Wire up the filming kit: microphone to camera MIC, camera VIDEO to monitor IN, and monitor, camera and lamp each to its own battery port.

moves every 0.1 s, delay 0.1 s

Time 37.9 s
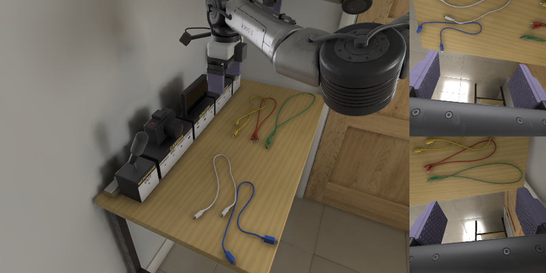C538 R564577532500600500546500589094e641560531 L514583413500600500546500589094e556543343

hold
R500501500500499500500
R502504498500497500500
R504509495500492500500e504508496
R507514490500487500500e507513492
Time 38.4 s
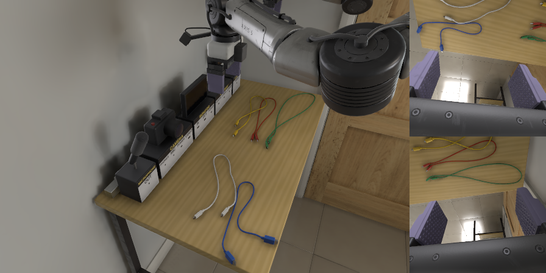C538 R565578532500600500543500590094e641560531 L514583413500600500546500589094e556543343

R510519486500481499500e510517490
R513523484501477499500e513520489
R516527482500473500500e516524487
R519529479500470500500e520526484
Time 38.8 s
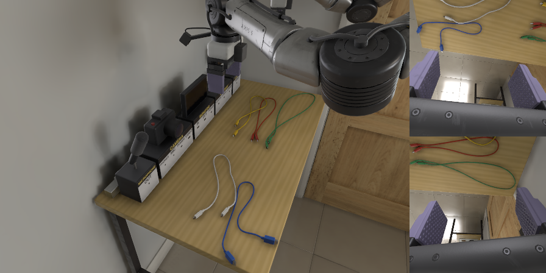C538 R569587526501600501515499599094e645567527 L514583413500600500546500589094e556543343

R522529477500468499500e522526482
R524529476500467499500e524526480
R525528477500467500500e526525480
R525525478499468500500e526524480
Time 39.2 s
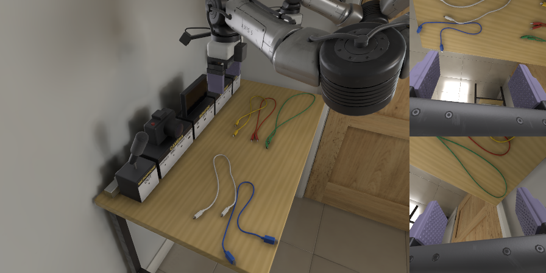C538 R579599516501600501468499595094e654578520 L514583413500600500546500589094e556543343

R525522479499470500500e525521480
R524519481500472500500e524518481
R522516483500475500500e523514483
R519513485500479500500e519512485
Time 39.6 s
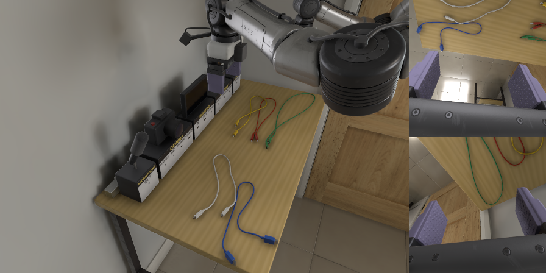C538 R589608507500600501431500572094e665587511 L514583413500600500546500589094e556543343

R515509488500483500500e516509488
R511506492500488500500e511506491
R506503496499493500500e506503495
hold
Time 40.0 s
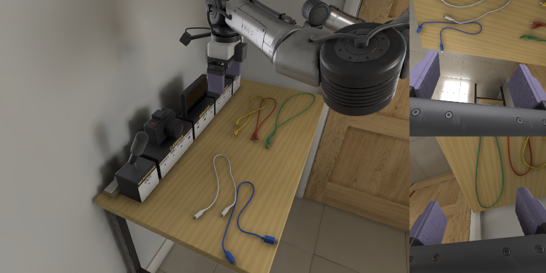C538 R595612502500600500416500555094e672591506 L514583413500600500546500589094e556543343

hold
R500500500
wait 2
B508500509
B521500524
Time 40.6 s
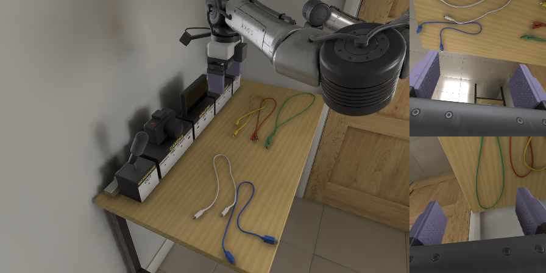C538 R595612502500600500416500554094e673591505 L514583413500600500546500589094e556543343

B537500542
B549499555
B556496563
B556494564
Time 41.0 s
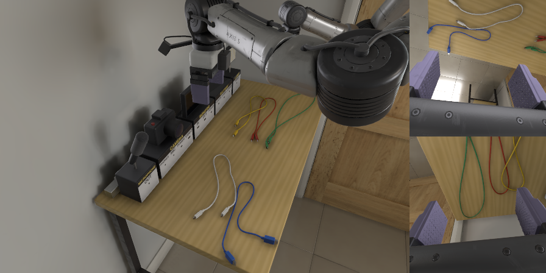C538 R570612498500600500409500542094e651591511 L501583399500600500534500594094e553543337

B550493558
B538492546
B524494529
B509498512
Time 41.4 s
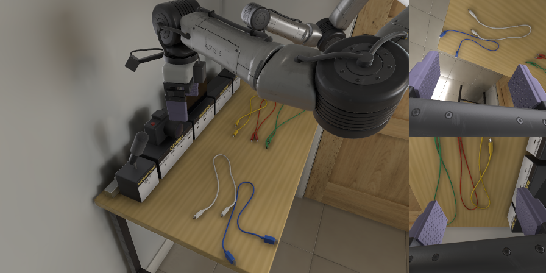C538 R541612493500600500404500528094e617591518 L489583384500600500519500598094e550543330

hold
hold
hold
hold
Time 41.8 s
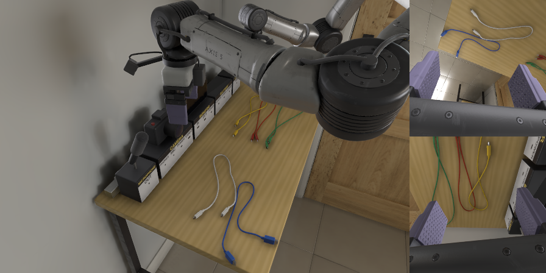C538 R541612492500600500404500527094e614591518 L489583383500600500518500598094e550543329

hold
hold
R500502500 L500502500
R500507500e500507500 L500506500e500507500
R500513500e500514500 L500513500e500514500
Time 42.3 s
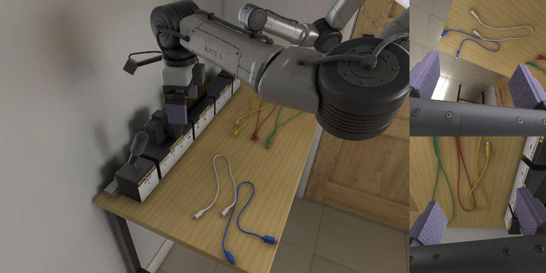C538 R540612492500600500404500527094e614591518 L489583383500600500518500598094e550543329

R501519500e500520500 L500520500e500519500
R500523500e501521500 L500524500e500522500
R500527500e502522500 L500527500e501524500
R500525500e501521500 L500525500e501523500
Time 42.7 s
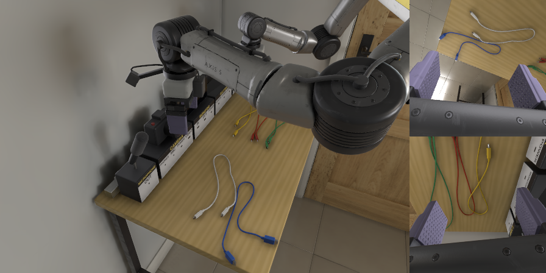C538 R540620492500600500404500527094e614599518 L489591383500600500518500598094e550551329

R500522500e500521500 L500521500e500521500
R500520500e500521500 L500520500e500521500
R500521500e500521500 L500521500e500521500
R500521500e500521500 L500521500e500520500
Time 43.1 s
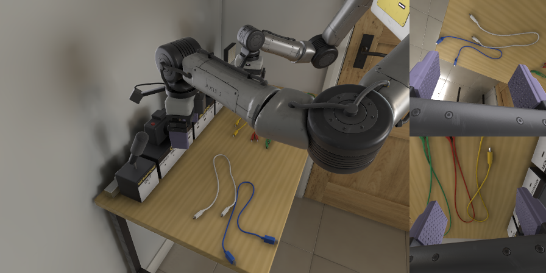C538 R540630492500600500404500527094e614608518 L489601383500600500518500598094e550560329

R500521500e500521500 L500520500e500520500
R500519500e500521500 L500519500e500520500
R500520500e500521500 L500520500e500521500
R500520500e500521500 L500520500e500521500
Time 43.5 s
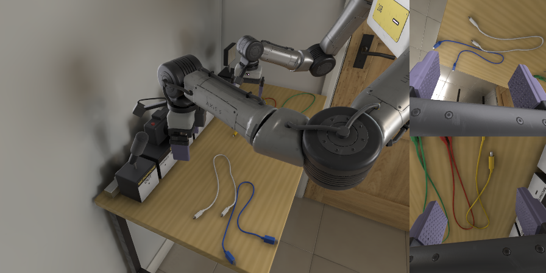C538 R540639492500600500404500527094e614617518 L489610383500600500518500598094e550569329

R500521500e500521500 L500521500e500521500
R500520500e500521500 L500520500e500520500
R500516500e499520500 L500516500e499519499
R500510500e498516500 L500510500e499514499
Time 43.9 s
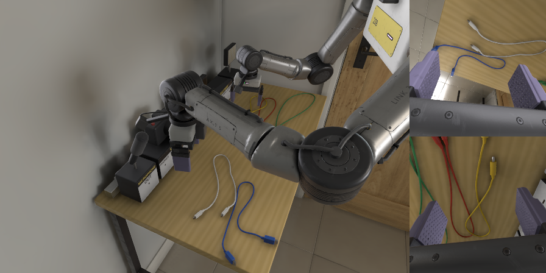C538 R540648492500600500404500527094e614626518 L489619383500600500518500598094e550578329

hold
hold
hold
hold
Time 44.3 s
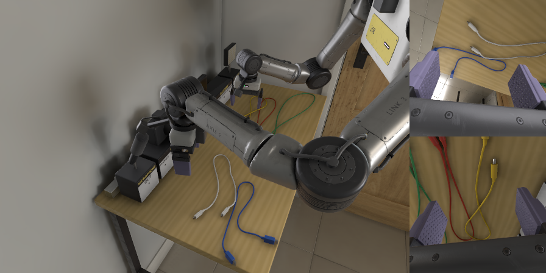C538 R540650492500600500404500527094e613630518 L489621383500600500518500598094e550581329

hold
R497510503500501500460
R493520505500503500460
R491527508500504500460
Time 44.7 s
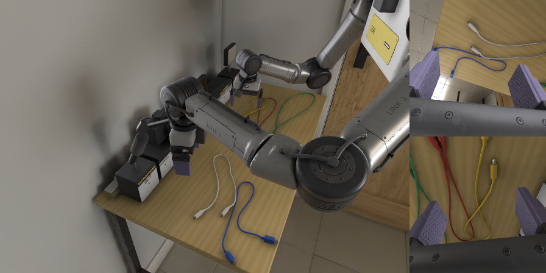C538 R540652493500600500404500527094e614630518 L489621383500600500518500598094e550581329

R490529508500505500500
R490531508500505500460
R491530507500504501460
R494525506501503501460
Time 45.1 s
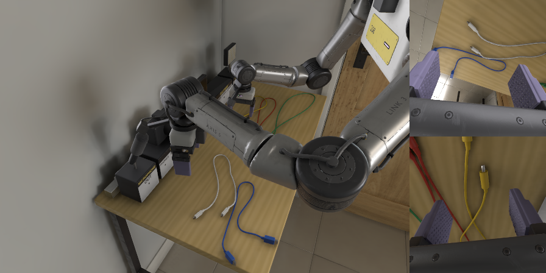C538 R536664496501600500406501534073e614630517 L489621383500600500518500598094e550581329

R497521503501502500461
R499517501
R499513500
R500508500
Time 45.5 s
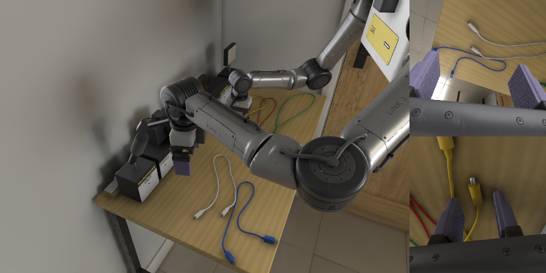C538 R534673498500600500407500537037e613630517 L489621383500600500518500598094e550581329

hold
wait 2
R500500500500500500475
hold
hold
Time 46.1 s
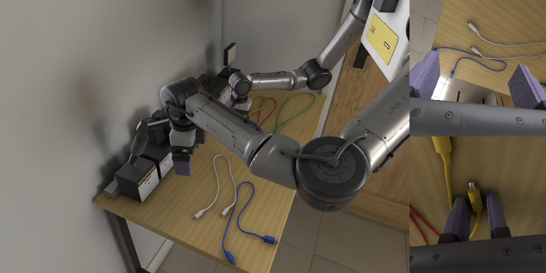C538 R534675498500600500407500537025e614630516 L489621383500600500518500598094e550581329

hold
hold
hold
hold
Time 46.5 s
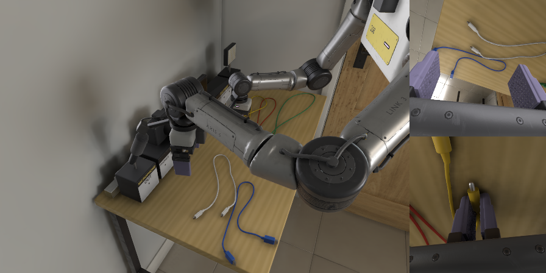C538 R534675498500600500407500537010e614630516 L489622383500600500518500598094e550581329

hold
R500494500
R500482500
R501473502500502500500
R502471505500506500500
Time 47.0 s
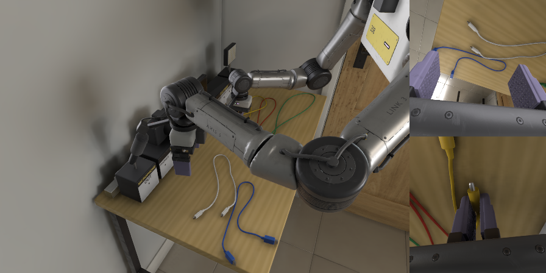C538 R534670498500600500407500537010e613630517 L489622383500600500518500598094e550581329

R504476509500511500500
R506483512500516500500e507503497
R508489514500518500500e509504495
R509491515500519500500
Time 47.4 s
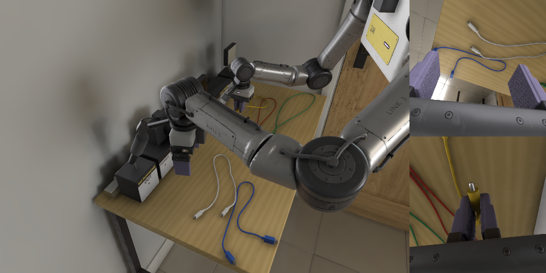C538 R536661502500600500415500553011e615630517 L489622383500600500518500598094e550581329

R508492515500519500500
R507493515500519500500
R507495514500519500500
R507495515500519500500
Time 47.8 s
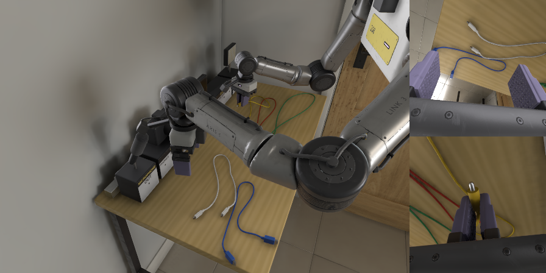C538 R540658508499600500434500575010e618632516 L489622383500600500518500598094e550581329

R508497515500519499500
R507498515500519500500
R507500515500519500500
R508500515500519500500
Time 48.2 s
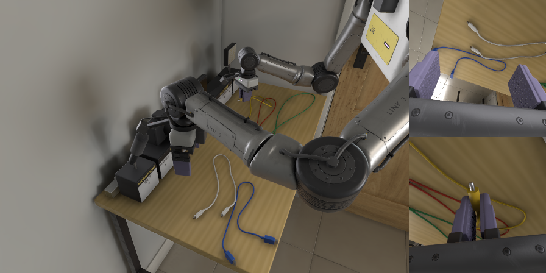C538 R543656514499600500457500590010e621633514 L489622383500600500518500598094e550581329

R507500515500519500500
R506500515501519500500
R505501516501519500500
R504501517500519500500
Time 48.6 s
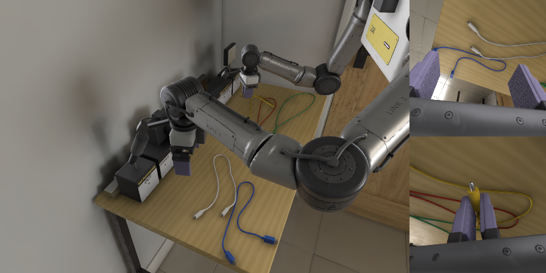C538 R546657521500600500484500599010e624634512 L489622383500600500518500598094e550581329

R502502517500519500500
R500502518500519500500
R498502519500519500500
R497502520500518500500
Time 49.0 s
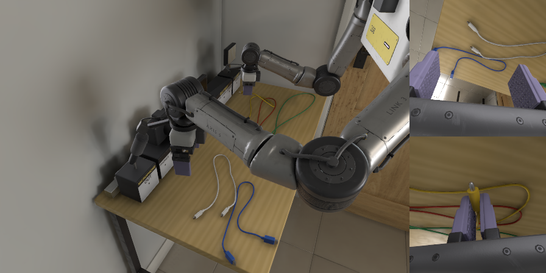C538 R547657528500600500513500599010e624634510 L489622383500600500518500598094e550581329

R497502519500518500500
R497502519500517500500
R497502516500515500500
R497502512501511500500
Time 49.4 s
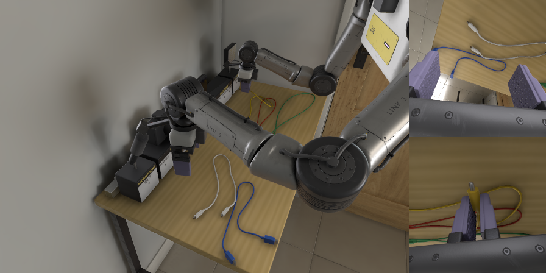C538 R546658537500600500538500593010e620633510 L489622383500600500518500598094e550581329

R498501507501507500500
hold
hold
hold
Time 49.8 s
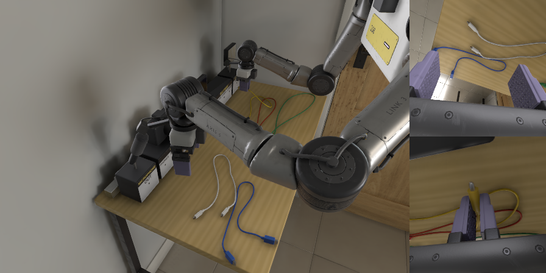C538 R545659539500600501546500589010e619633509 L489622383500600500518500598094e550581329

R505501510
R510502522e505500509
R515503533
R515505535 L500500500
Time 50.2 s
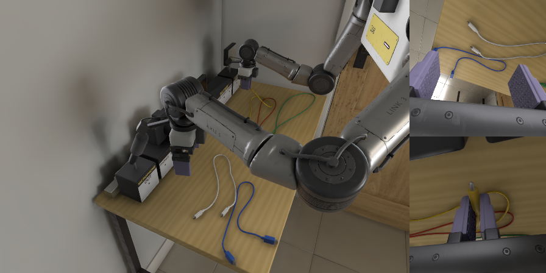C538 R548659545500600500546500589010e620633511 L489622383500600500518500598094e550581329

R509508533
R502511528
R497512522
R496511516
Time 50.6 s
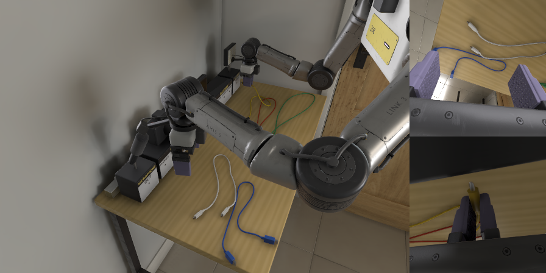C538 R551663558500600500546500589010e622632519 L489621383500600500518500598094e550581329

R497506509
hold
hold
hold
hold
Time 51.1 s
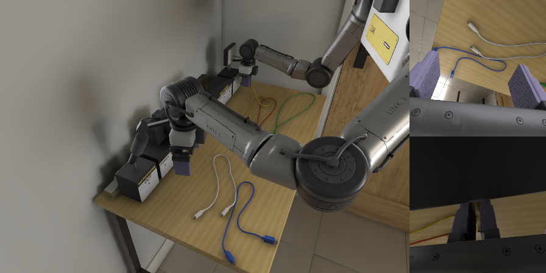C538 R550665561500600501546500589010e621631521 L489621383500600500518500598094e550581329

R497500501
R494500502
R493500503
R494500503
R496500502
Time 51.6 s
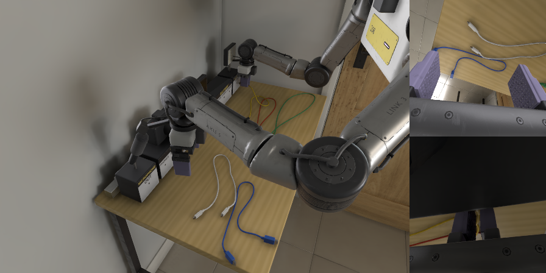C538 R548666562500600500546500589010e619630522 L489621383500600500518500598094e550581329

R496499502
R494498503
R493497504500500501500
R491496505
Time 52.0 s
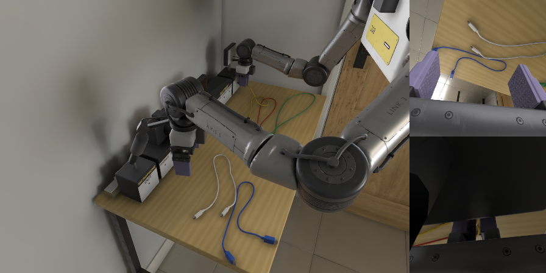C538 R547666563500600500546500589010e617629523 L489622383500600500518500598094e550581329

R490495506501500502500
R488494506502500503500
R488493506
R488492507
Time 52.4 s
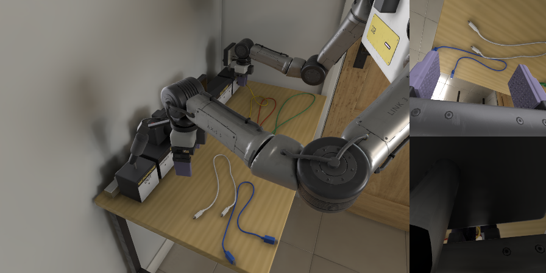C538 R545666564500600500546500589010e615629524 L489622383500600500518500598094e550581329

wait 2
R488493507502500504500
hold
L495498503
L493497504
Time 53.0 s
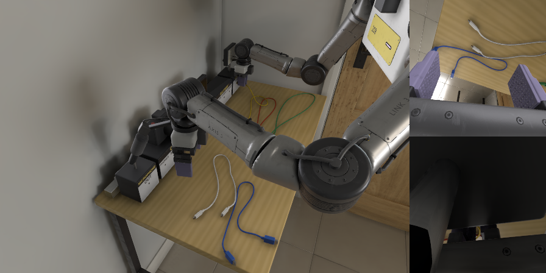C538 R545666564501600500546500589010e614628524 L490622382500600500518500598094e550581329

L493497504
hold
hold
R492495504501500503500
R496497502501500502500
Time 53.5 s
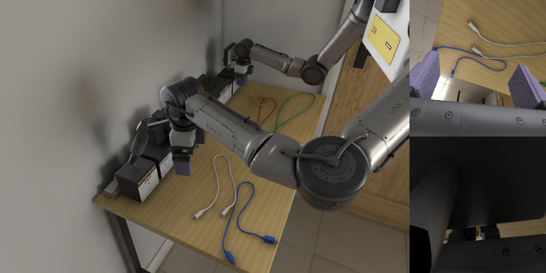C538 R545666564501600500546500589010e614628524 L489622383500600500518500598094e549581330

R499499501501500501500
R501500500
R501500499
hold
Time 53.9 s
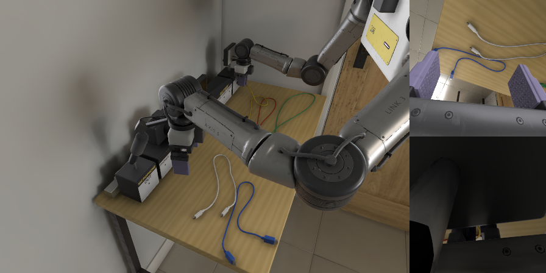C538 R545666564500600500546500589010e616629523 L488621383500600500518500598094e549581330

hold
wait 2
L502501499
L504502498
L504502498
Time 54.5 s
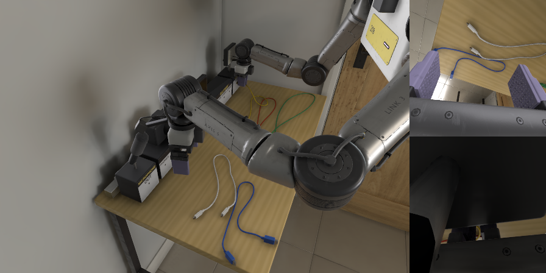C538 R545666564500600501546500589010e616629523 L488621383500600500518500598094e549581330

hold
hold
R502500499500500500520
hold
hold
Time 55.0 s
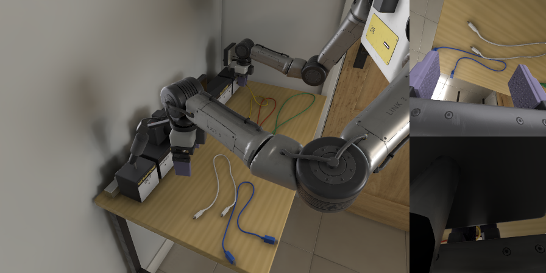C538 R545666564499600501546500589010e616629523 L489622383500600500518500598094e550581329

hold
hold
hold
R500499500
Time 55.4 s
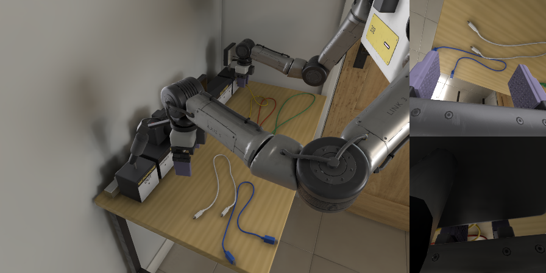C538 R546666563499600501546500589030e617629523 L489622383500600500518500598094e550581329

R503491499
R505480497500499500500
R508476488500495500500
R509480476500491500500
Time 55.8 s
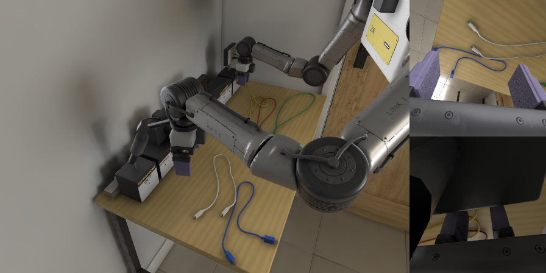C538 R547662563499600501546500589030e617630523 L489622383500600500518500598094e550581329

R508489465499486499500
R506497459499482499500
R505501458500481500500
R504501458500481500500
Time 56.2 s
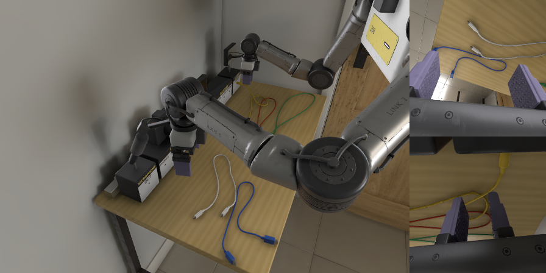C538 R550656549500600500528500596030e623632519 L489622383500600500518500598094e550581329

R500501460500481500500
R497501462500481500500
R493501463499481500500
R491501464499481500500
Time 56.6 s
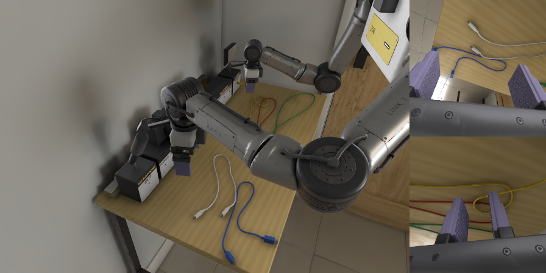C538 R550656532500600501500499600030e627634515 L489622383500600500518500598094e550581329

R487500466500481500500e490500492
R485499467500481500500
R484500467500481500500
R485501468500481500500
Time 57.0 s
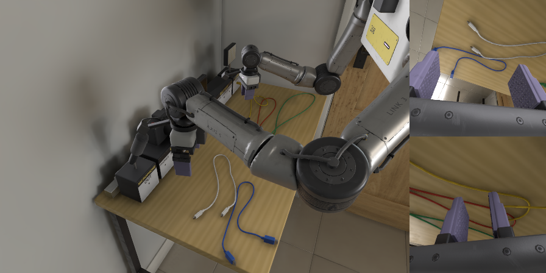C538 R545656517500600500472499596030e623634512 L489622383500600500518500598094e550581329

R486501468499481500500
R487501466499481500500
R488502465500481500500
R489504465500481500500
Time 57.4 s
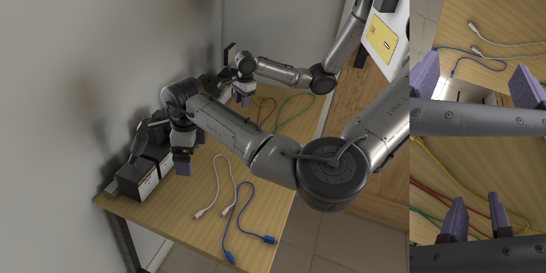C538 R538657503500600500446500584030e617633510 L489622383500600500518500598094e550581329

R491504465500481500500
R492505465500481500500
R493505466500481500500
R494505468499483500500
